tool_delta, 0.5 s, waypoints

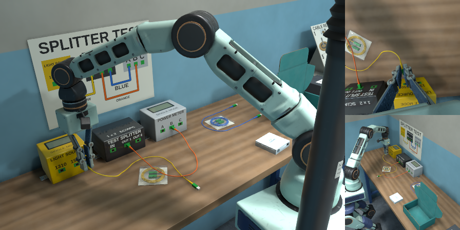R -280 531 772, 0 100 -1, -69 -1 -72, 8. Base. Camera 617, -2 45 90, 100 4 0

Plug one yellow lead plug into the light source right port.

R459498529500499519492
